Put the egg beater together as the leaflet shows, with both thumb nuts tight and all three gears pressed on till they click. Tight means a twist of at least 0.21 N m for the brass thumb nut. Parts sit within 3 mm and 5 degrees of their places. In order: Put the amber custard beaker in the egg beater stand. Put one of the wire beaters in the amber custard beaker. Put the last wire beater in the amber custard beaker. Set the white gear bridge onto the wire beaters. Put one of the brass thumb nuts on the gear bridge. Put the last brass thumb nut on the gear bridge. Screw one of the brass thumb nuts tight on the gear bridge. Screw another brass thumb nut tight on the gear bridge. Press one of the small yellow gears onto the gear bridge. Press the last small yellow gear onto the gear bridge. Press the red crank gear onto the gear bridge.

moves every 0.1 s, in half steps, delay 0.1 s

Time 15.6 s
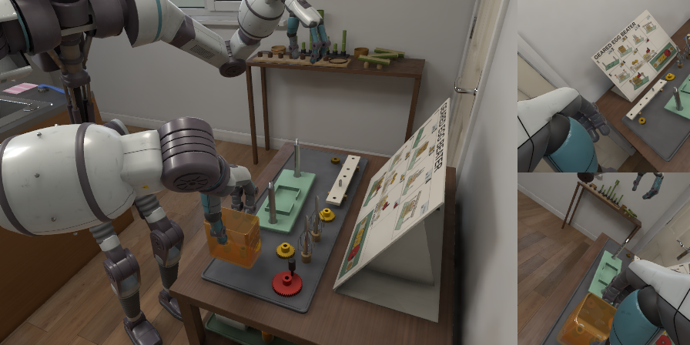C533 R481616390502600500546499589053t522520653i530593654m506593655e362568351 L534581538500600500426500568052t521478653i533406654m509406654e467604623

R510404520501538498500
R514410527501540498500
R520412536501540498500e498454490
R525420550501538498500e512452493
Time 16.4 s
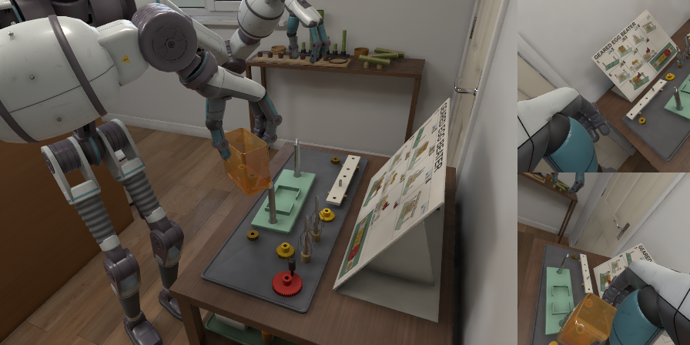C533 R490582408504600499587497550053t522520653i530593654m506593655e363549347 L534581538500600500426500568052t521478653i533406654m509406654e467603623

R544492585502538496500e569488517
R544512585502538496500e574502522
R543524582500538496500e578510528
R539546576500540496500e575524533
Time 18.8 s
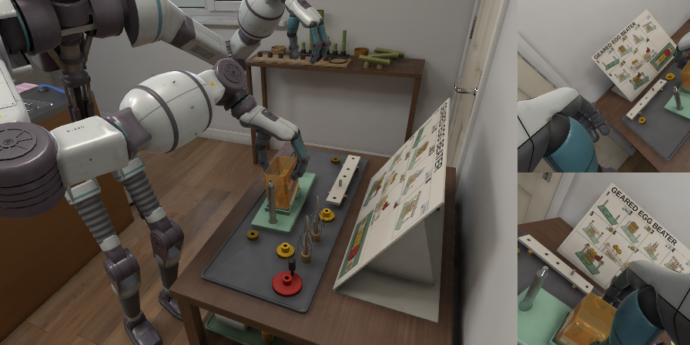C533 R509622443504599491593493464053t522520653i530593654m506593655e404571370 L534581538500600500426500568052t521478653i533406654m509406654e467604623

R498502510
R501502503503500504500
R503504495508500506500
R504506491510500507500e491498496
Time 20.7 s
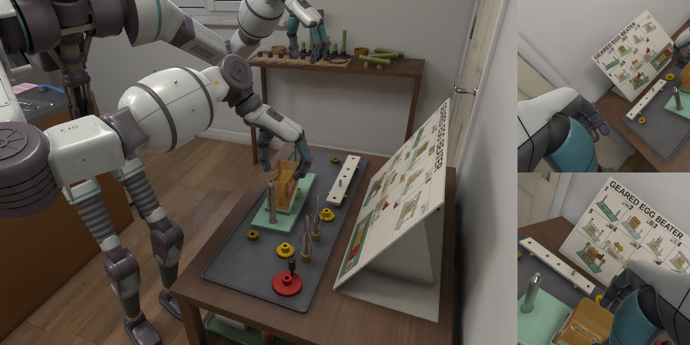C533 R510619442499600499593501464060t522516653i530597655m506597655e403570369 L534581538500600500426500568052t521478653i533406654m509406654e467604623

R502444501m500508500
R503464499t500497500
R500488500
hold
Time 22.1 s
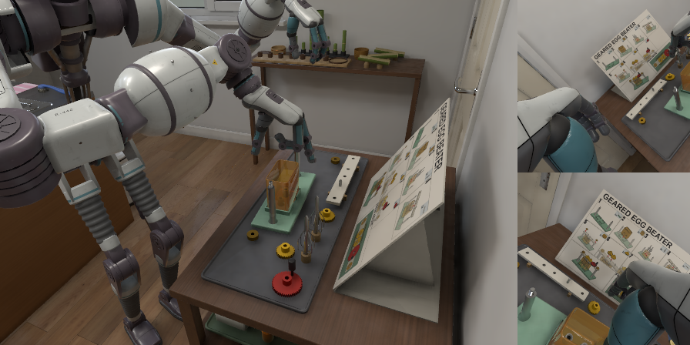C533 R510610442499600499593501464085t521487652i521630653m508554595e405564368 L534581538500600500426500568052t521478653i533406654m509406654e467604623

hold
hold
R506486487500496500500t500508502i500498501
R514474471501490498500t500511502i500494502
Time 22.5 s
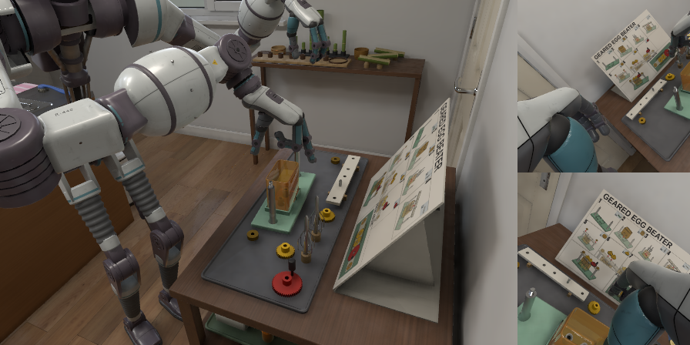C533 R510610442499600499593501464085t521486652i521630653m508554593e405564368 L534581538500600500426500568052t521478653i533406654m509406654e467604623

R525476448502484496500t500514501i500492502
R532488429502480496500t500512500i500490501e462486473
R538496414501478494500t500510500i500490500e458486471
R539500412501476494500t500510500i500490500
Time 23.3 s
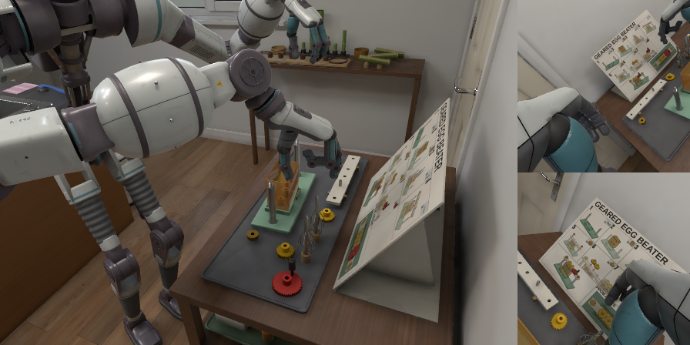C533 R524607413505600500600495492044t522515653i521605655m508554593e393561360 L534581538500600500426500568052t521478653i533406654m509406654e467604623

R508516477t500508500i500490500
Rt500508500i501489500
Rt500509500i501489500
R500502500t500509500i501489500
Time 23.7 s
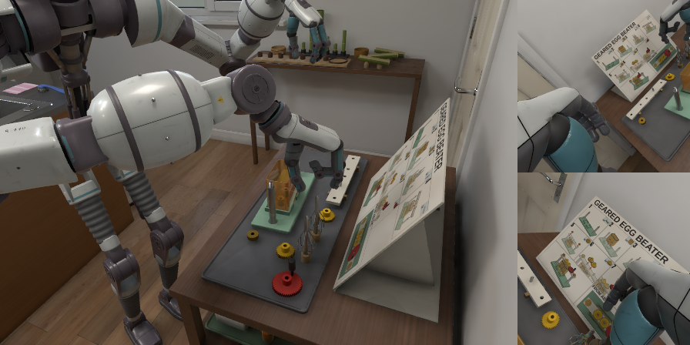C533 R526610408507600501600493497027t522525653i522592655m508554593e391562359 L534581538500600500426500568052t521478653i533406654m509406654e467604623

R500502500t500510500e501492498
Rt500503500i500494500e501492498
Rt500504500i500495500
Rt500502499i500496499
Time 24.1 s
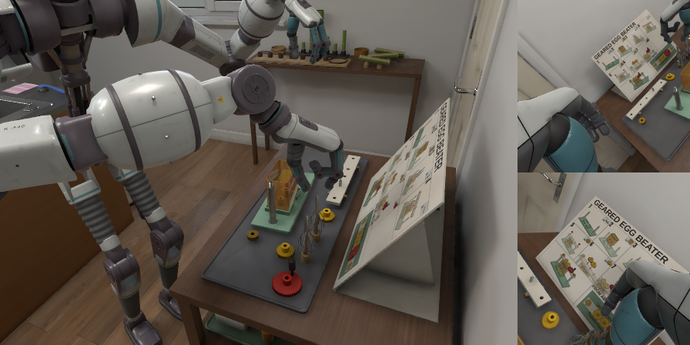C533 R526610408507600500600493497014t522534654i523582655m508554593e391561359 L534581538500600500426500568052t521478653i533406654m509406654e467604623

Rt500506499i501494499m500500497
R500508500t500508498i501492498m500499496
R500520500t500499500i500501500m500500501
R499532502t500497501
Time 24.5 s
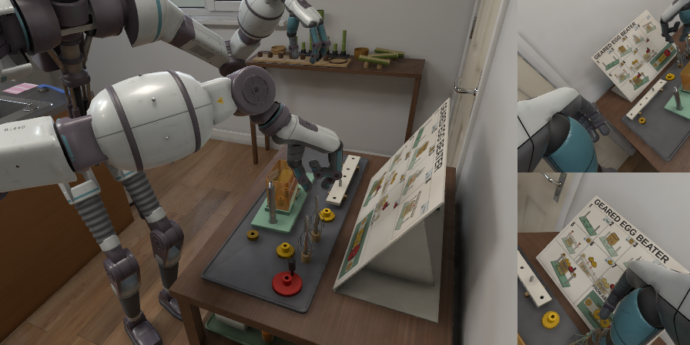C533 R526611408507600500600493497003t522541652i524574654m508554590e391562359 L534581538500600500426500568052t521478653i533406654m509406654e467604623

R501536503i499505501
R500536500t500502501i500498501
R500534500t500505500i500497501
R500524500t500502500i500499500
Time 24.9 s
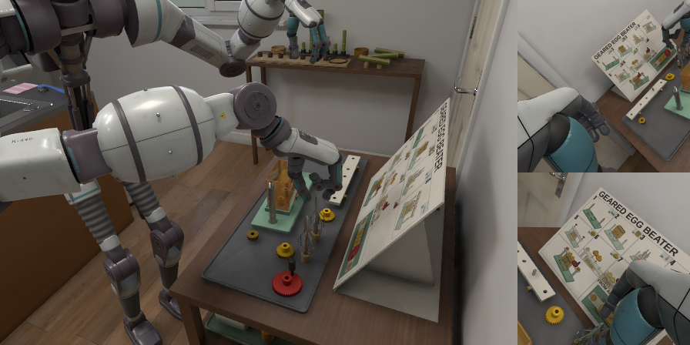C533 R526619409507600500600493497006t522539654i523577655m508554593e390567360 L534581538500600500426500568052t521478653i533406654m509406654e467604623

R500510500t500506499i501496499m500500499
Rt500501500i500499500m500501500
Rt500502500i500499500m500501500
Rt499503500i500497500m500500501
Rt500505500i501495500
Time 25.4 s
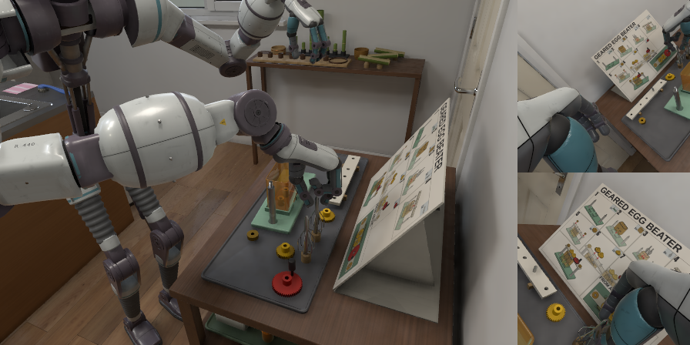C533 R526621409507600500600493497003t522542653i524575655m508555593e390568360 L534581538500600500426500568052t521478653i533406654m509406654e467604623

Rt500505500
Rt500504500i500496500
Rt500502499i500498499m500500499
Rt500504498i500496498m500500496
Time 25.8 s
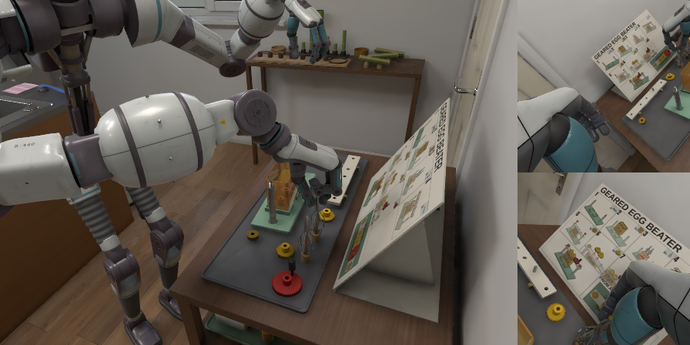C533 R526621409507600500600493497000t521546654i524571655m508555593e390568360 L534581538500600500426500568052t521478653i533406654m509406654e467604623

Ri501496498
Rt501505499i501495499m500500496
Rm500500496
Rm500500496
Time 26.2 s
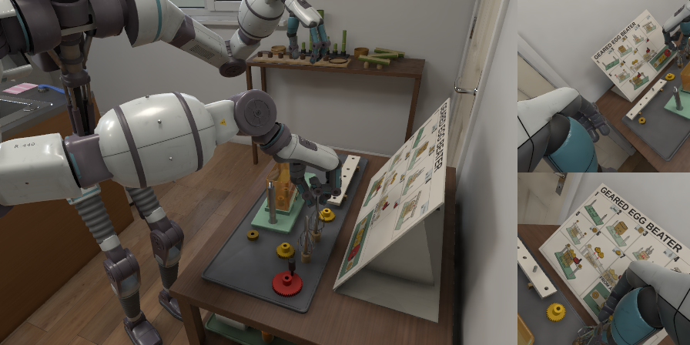C533 R526621409507600500600493497000t521546653i524571655m508555589e390568360 L534581538500600500426500568052t521478653i533406654m509406654e467604623

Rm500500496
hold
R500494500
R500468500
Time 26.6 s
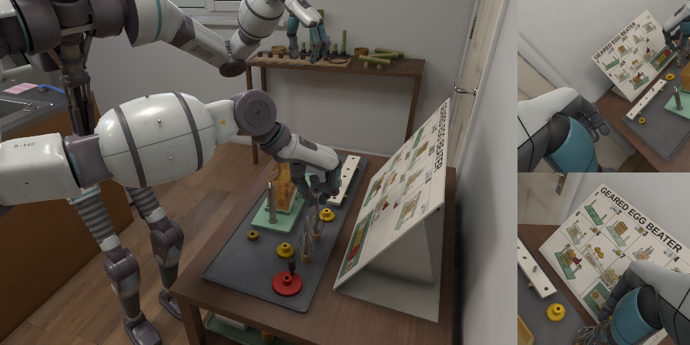C533 R526621409507600500600493497000t521546653i525571655m509555585e390568360 L534581538500600500426500568052t521478653i533406654m509406654e467604623

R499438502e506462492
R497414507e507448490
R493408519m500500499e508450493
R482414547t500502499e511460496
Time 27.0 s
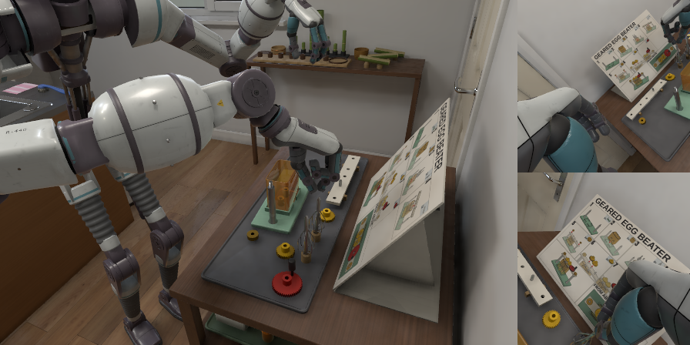C533 R525609409507600500600493497000t522549653i525567654m509555584e391561359 L534581538500600500426500568052t521478653i533406654m509406654e467604623

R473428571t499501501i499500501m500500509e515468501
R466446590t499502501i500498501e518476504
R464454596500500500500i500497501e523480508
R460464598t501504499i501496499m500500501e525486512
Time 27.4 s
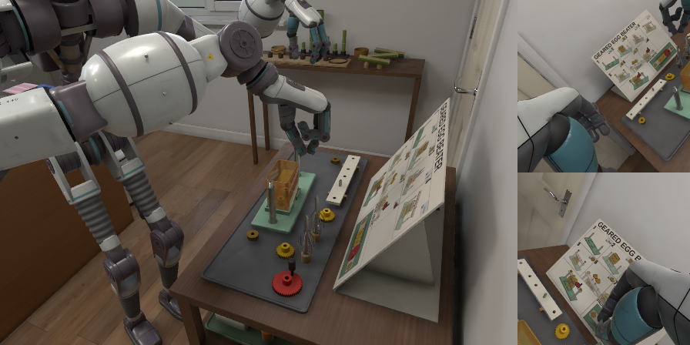C533 R519593425508600500600492497000t521550654i525568656m509554592e395553359 L534581538500600500426500568052t521478653i533406654m509406654e467604623

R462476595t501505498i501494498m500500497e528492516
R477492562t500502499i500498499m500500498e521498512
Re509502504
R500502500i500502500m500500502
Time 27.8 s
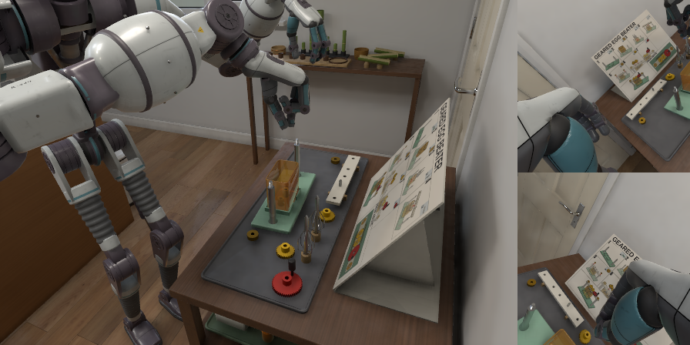C533 R513588441508600500600492497000t521548654i525563655m509555590e399552361 L534581538500600500426500568052t521478653i533406654m509406654e467603623

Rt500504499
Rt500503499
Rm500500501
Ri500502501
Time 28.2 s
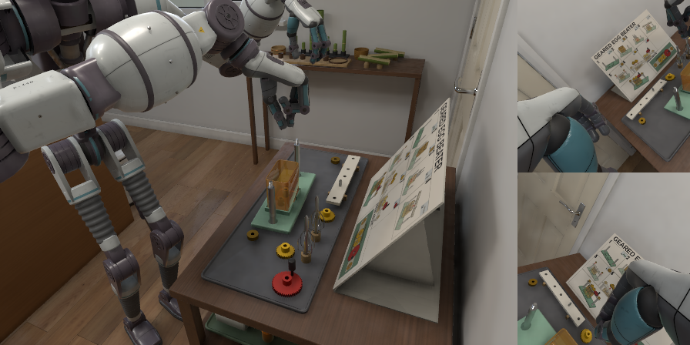C533 R513589441507600500600493497000t521547654i525563655m509554592e399552361 L534581538500600500426500568052t521478653i533406654m509406654e467604623

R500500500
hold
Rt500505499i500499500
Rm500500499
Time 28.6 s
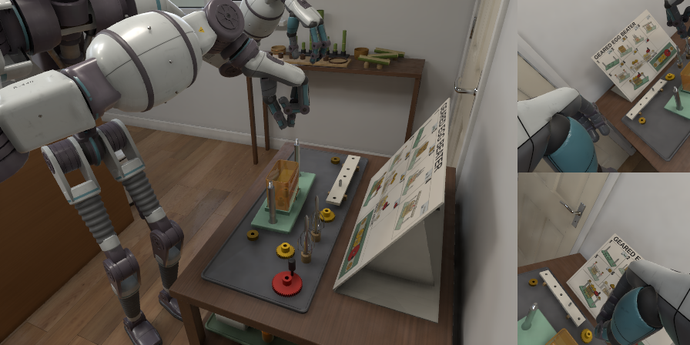C533 R513589441507600500600493497000t521548654i525565655m509554593e399552361 L534581538500600500426500568052t521478653i533406654m509406654e467604623

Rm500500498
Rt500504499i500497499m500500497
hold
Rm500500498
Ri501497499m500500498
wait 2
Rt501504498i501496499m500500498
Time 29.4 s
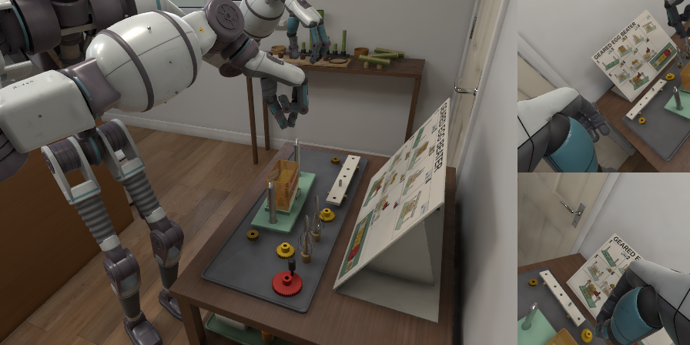C533 R513589441507600500600493497000t521550653i526566656m509555587e399552361 L534581538500600500426500568052t521478653i533406654m509406654e467604623

hold
Rm500500498
R504504491t500502499i500498499m500500499
R510514474t500495500i499505500m500500503
R518526453t500488500i498513500m500500506
R525536434t500486500i498514500m500500506
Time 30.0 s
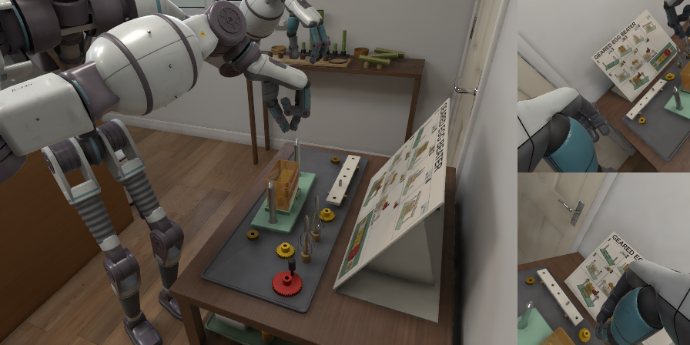C533 R514591437507600500600493497000t521548653i525568655m509554588e398553361 L534581538500600500426500568052t521478653i533406654m509406654e467604623

R530542423t500490500m500500504e476514491
R531546420500500500500
R532546422t500499500
R529550425i499500500
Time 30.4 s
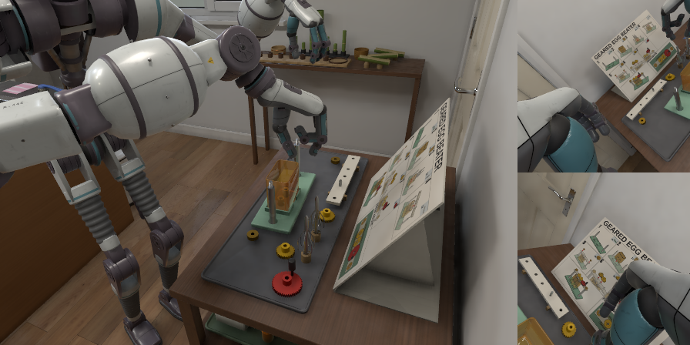C533 R521599421507600500600493497011t521536653i524580655m509554593e393556359 L534581538500600500426500568052t521478653i533406654m509406654e467603623

R525548434
R518544453
R510532474e498508499
Rt500501501
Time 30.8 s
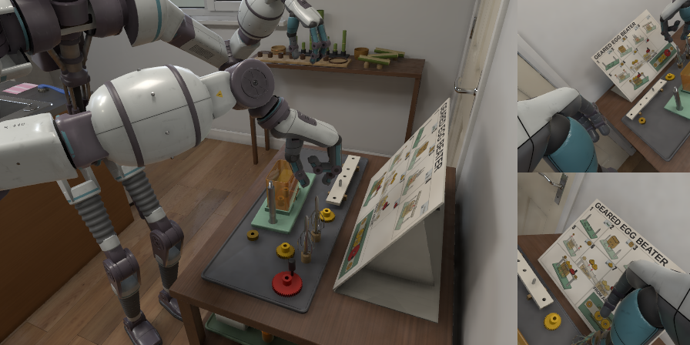C533 R525609409506600501600494497011t521536653i523580655m509554593e391561359 L534581538500600500426500568052t521478653i533406654m509406654e467604623

hold
Rt500501500
R500500500
R500508500
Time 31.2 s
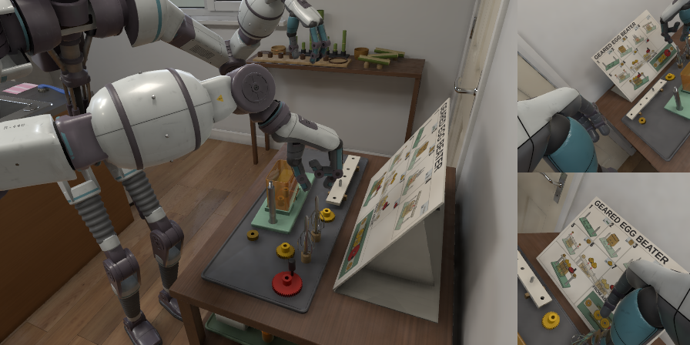C533 R525610409507600500600493497010t521537653i523580655m509554593e391561359 L534581538500600500426500568052t521478653i533406654m509406654e467604623

R500518500
R500530500
R500538500
R500538500t500503500i500496500
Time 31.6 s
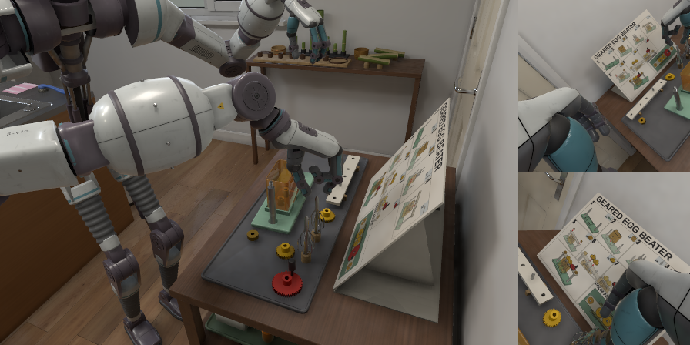C533 R526614409507600500600493497010t521537653i523580655m509554593e391563359 L534581538500600500426500568052t521478653i533406654m509406654e467604623

R500534500t500504500
R500524500t501500500i500499500
Rt501504499i501495498m500500498
R500500500500500500500t500501500i500499500m499500500
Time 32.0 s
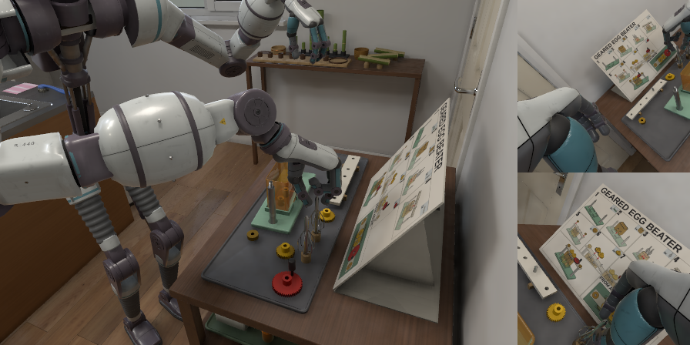C533 R526621409507600500600493497007t521539653i523577655m509554593e390567360 L534581538500600500426500568052t521478653i533406654m509406654e467604623

Rt499500500i500499500m499500500
Rt500502500i500498500m500500498
Rt500501500i500499500m501500500
Rt500504500i500496500
Rm500500502
Rt500503500i501496500
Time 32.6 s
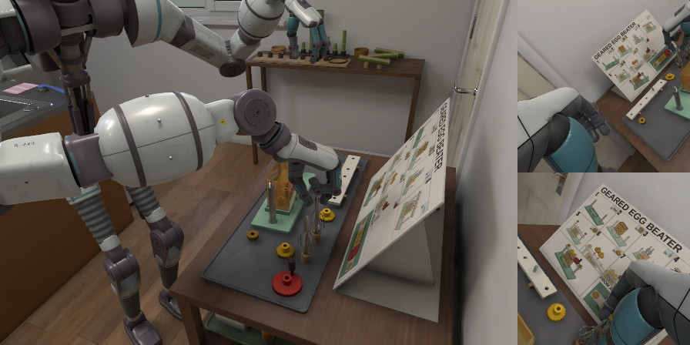C533 R526621409507600500600493497001t522543653i524573655m509554592e390567360 L534581538500600500426500568052t521478653i533406654m509406654e467604623

Rt500503500i501496500
Rt500503500i501496500
Rt500499500i500499500
Rt500503499i500496498m500500498
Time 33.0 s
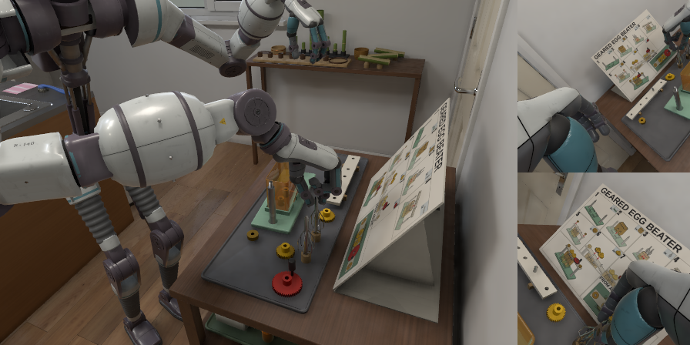C533 R526621409507600500600493497000t522545653i525570656m508554593e390567360 L534581538500600500426500568052t521478653i533406654m509406654e467604623

Rm500499496
Rt501505499i501495499
Rm500500496
Rm500500496
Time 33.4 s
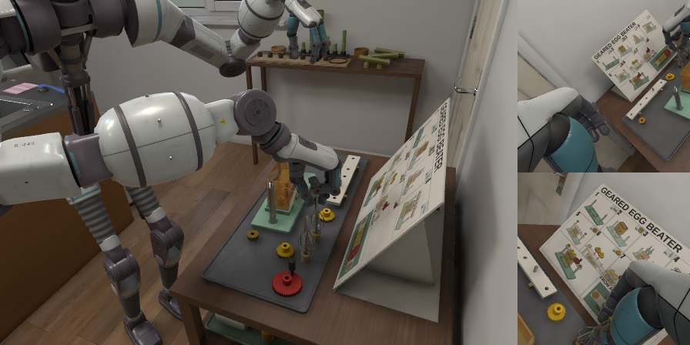C533 R526621409507600500600493497000t522545653i525569655m508554589e390567360 L534581538500600500426500568052t521478653i533406654m509406654e467604623

Rm500500496
R500496500m500500496
R500474500
R502444501e505466494
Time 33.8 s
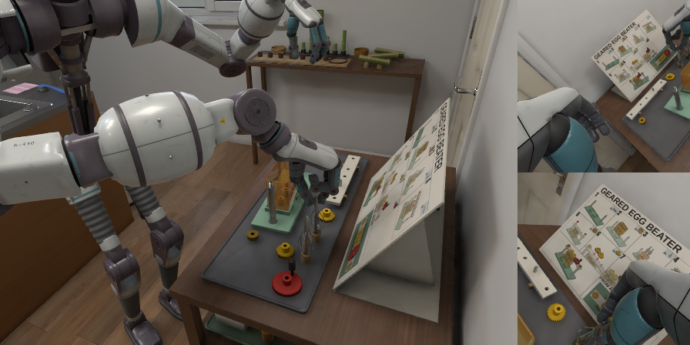C533 R525620409507600500600493497000t522545653i525569655m508554584e390567360 L534581538500600500426500568052t521478653i533406654m509406654e467604623

R498414510e508450493
R491402524e510448494
R482406547e513454495
R475420566e516462499
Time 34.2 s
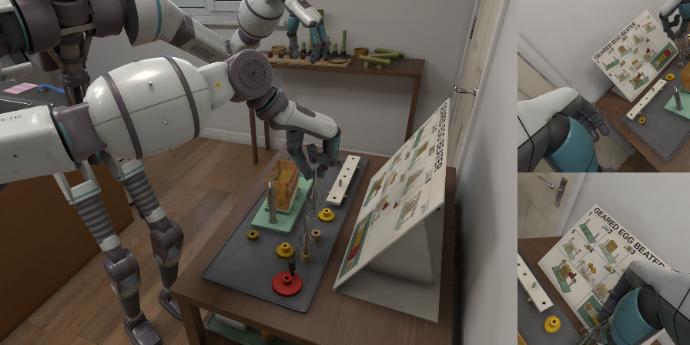C533 R524600414507600500600493497000t522545653i525569655m508554583e392556358 L534581538500600500426500568052t521478653i533406654m509406654e467604623

R468438582e520470505
R464450594e524476509
R462466599e529484514
R462480599e533492518
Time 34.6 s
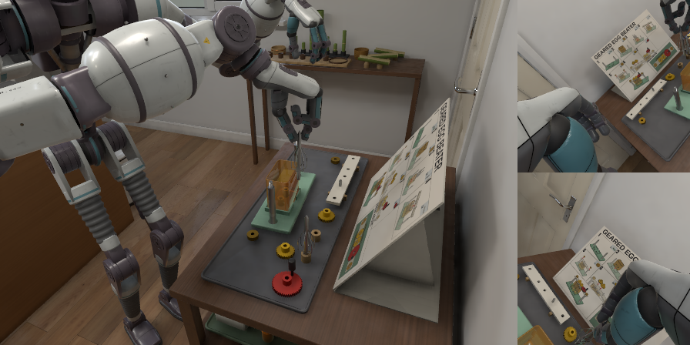C533 R517589430507600500600493497000t522545653i525569655m508554583e395552359 L534581538500600500426500568052t521478653i533406654m509406654e467603623

R467510584501500503500e527508517
R475542561e519526516
R487564532e506538510
R495570511e497540505
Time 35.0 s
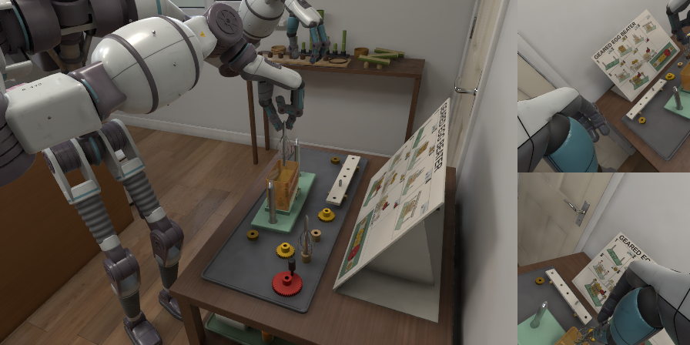C533 R511594446506600500600494497000t522545653i525569655m508554583e400554363 L534581538500600500426500568052t521478653i533406654m509406654e467603623

R499572502e491540505
R500564500e491536505
R500538500
hold
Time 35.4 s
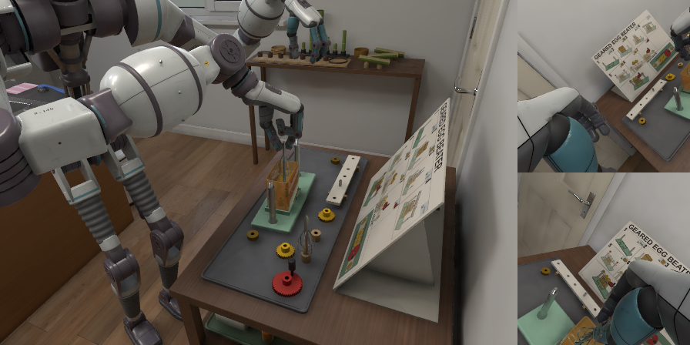C533 R511608446506600501600494497000t522545653i525569655m508554583e399562364 L534581538500600500426500568052t521478653i533406654m509406654e467603623

R500498500
hold
R500502500
R501506498499500497500
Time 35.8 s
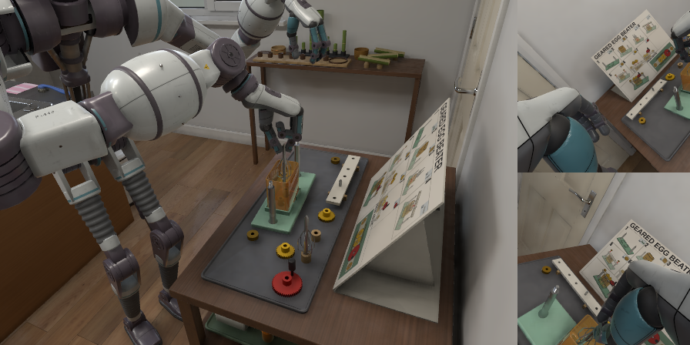C533 R511608447506600501600494497000t522545653i525569655m508554583e399563364 L534581538500600500426500568052t521478653i533406654m509406654e467604623

R503510499
R502512501
R500512500
R500518500
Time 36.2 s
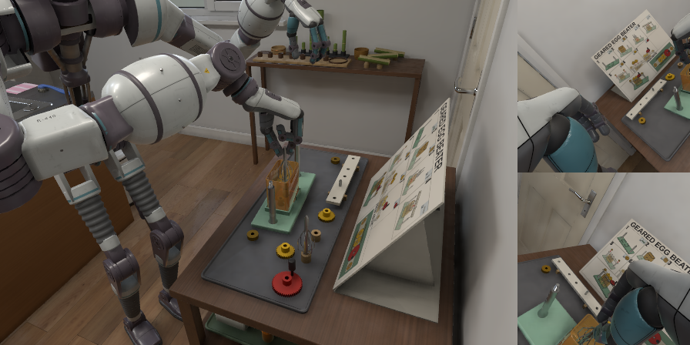C533 R511610446507600500600493497000t522545653i525569655m508554583e399564364 L534581538500600500426500568052t521478653i533406654m509406654e467604623

R500522500
R500524500
R500524500
hold
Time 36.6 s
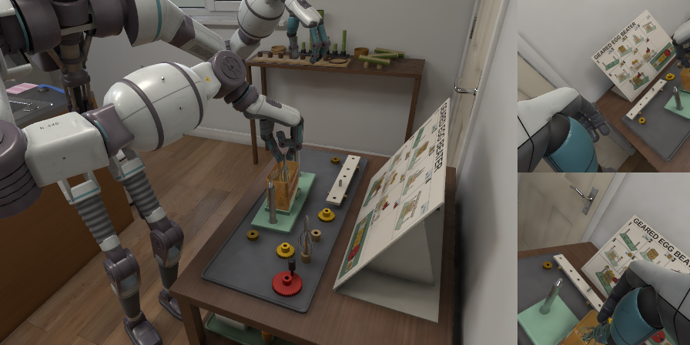C533 R511615446507600500600493497000t522545653i525569655m508554583e398567365 L534581538500600500426500568052t521478653i533406654m509406654e467604623

R500504500
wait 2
Rt501502499i500498499
Rt500499500i500500501
Ri500501500
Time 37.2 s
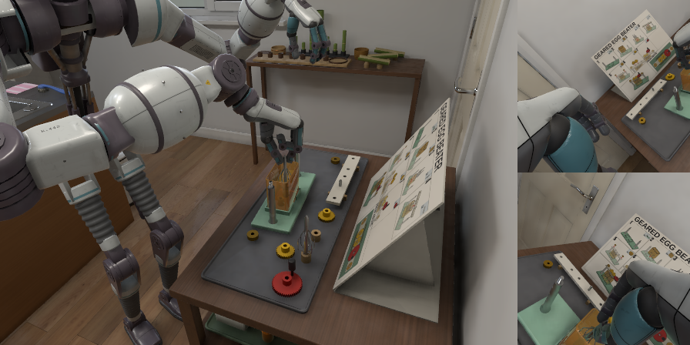C533 R511616446507600500600493497000t522544653i525569655m508554583e398568365 L534581538500600500426500568052t521478653i533406654m509406654e467604623

Rt500499500i500501499
Rt500499500i500500499
Rt500499500i500503499
Rt500495500i499507499m500500501
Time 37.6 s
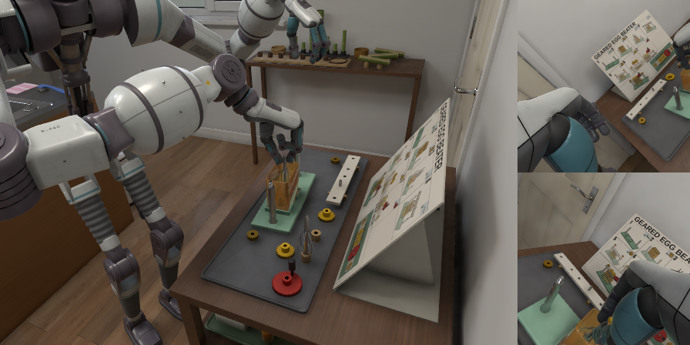C533 R511616446507600500600493497000t521543653i525570655m508554583e398568365 L534581538500600500426500568052t521478653i533406654m509406654e467604623

Rt500492500i499510499m500500505
Rm500500506
Rt500497500i499505500m500500506
Rm500500503
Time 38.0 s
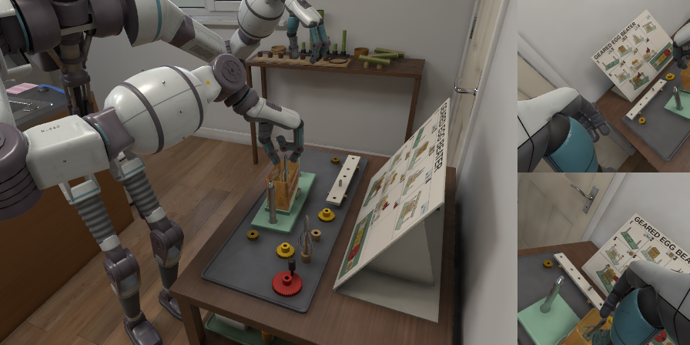C533 R511616446507600500600493497011t521536653i524579654m508554589e398568365 L534581538500600500426500568052t521478653i533406654m509406654e467604623

R500488500t500501500i499499500m500500503
R500464500e507474494
R502444490e502460490
R505440467e492460485
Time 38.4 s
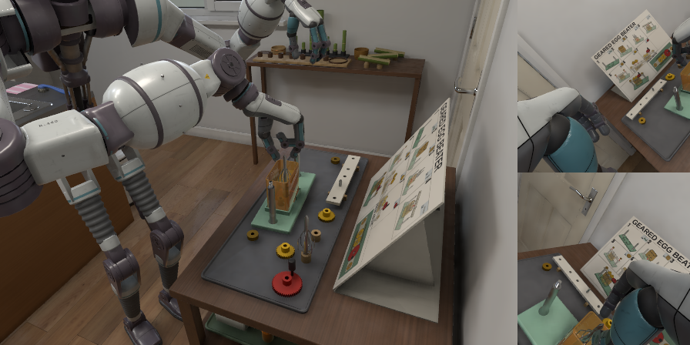C533 R511611446507600500600493497010t521536653i523579655m509554592e398566364 L534581538500600500426500568052t521478653i533406654m509406654e467604623

R509452440e475466477
R509478416e462478473
R513496402e455486474
R513506398
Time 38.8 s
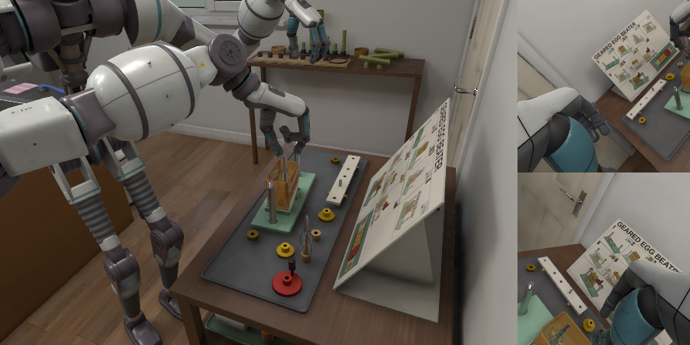C533 R513603432507600500600493497010t521536653i523579654m509554592e394559360 L534581538500600500426500568052t521478653i533406654m509406654e467604623

R513508398
R513508398
R513510398500500500500
R512514400e471492486
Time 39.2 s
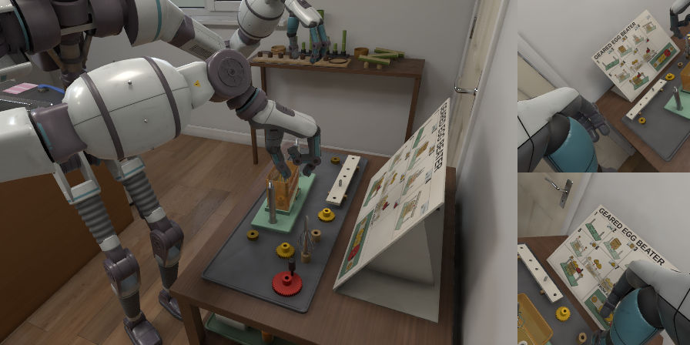C533 R516605411507600500600493497010t521536653i523579655m509554592e385558356 L534581538500600500426500568052t521478653i533406654m509406654e467604623

R511518412
R508524431
R504526458
hold
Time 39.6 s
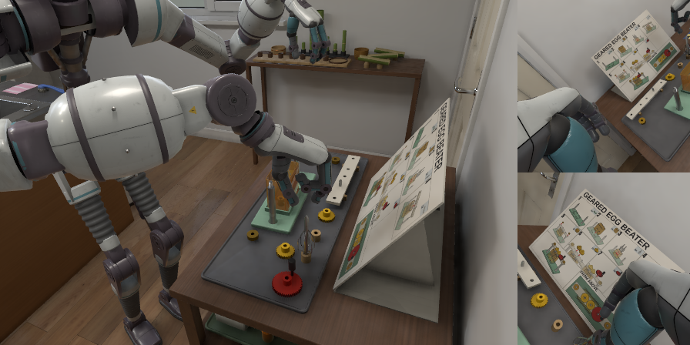C533 R518609394507600501600493497010t521536653i523579655m509554592e380558354 L534581538500600500426500568052t521478653i533406654m509406654e467604623

hold
hold
R500500500
R501506498
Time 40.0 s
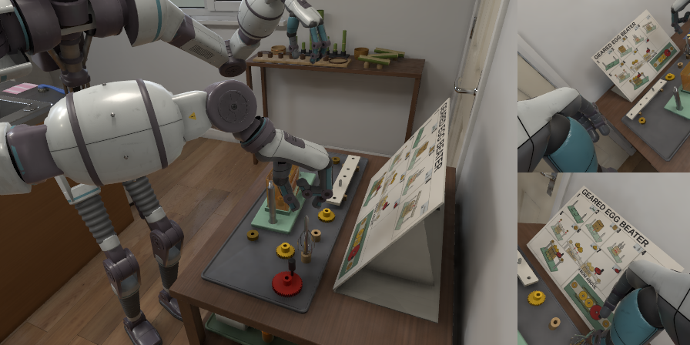C533 R518610393507600500600493497010t521536653i523579655m509554592e379559354 L534581538500600500426500568052t521478653i533406654m509406654e467604623

R500518500
R500528500
R500536500
R500538500t500503500i500498500
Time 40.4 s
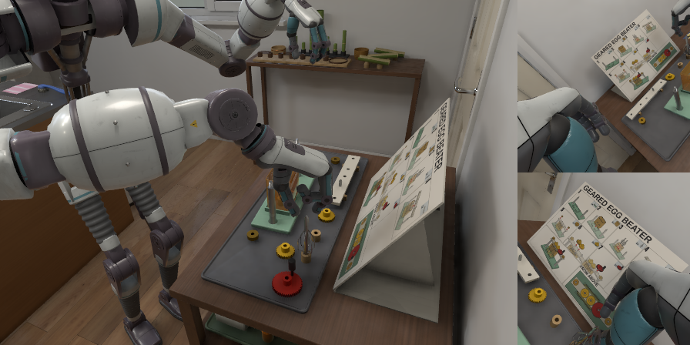C533 R518615393507600500600493497010t521536653i523579655m509554592e379562354 L534581538500600500426500568052t521478653i533406654m509406654e467604623

R499536502t500505500i500496500
R500524500
R500512500i500498500
Rt500499500i500500501e503494499
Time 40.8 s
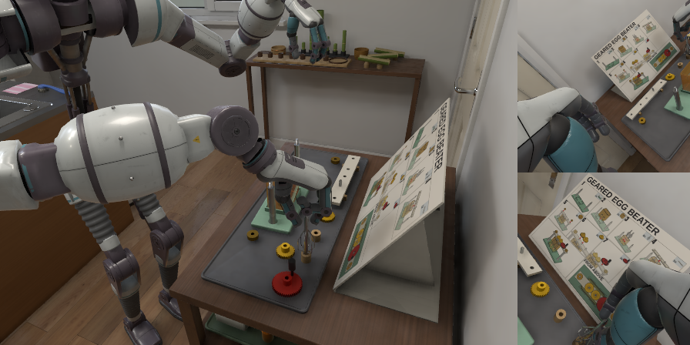C533 R518621393507600500600493497004t521541653i524576655m509554592e379565355 L534581538500600500426500568052t521478653i533406654m509406654e467604623

Rt500501500i500499500
Rt500504499i500496499m500500498
Rt500502500i500497500m500501501
Rt500504500i501496500
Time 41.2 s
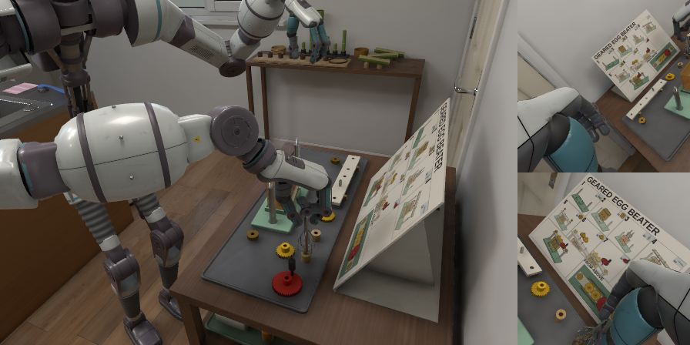C533 R518621393507600500600493497000t522543653i524574654m509554591e379564355 L534581538500600500426500568052t521478653i533406654m509406654e467604623

Ri501496500
Rt500504500i501495500
Rt500499500i500499500
Rt500503499i500497499m500499498
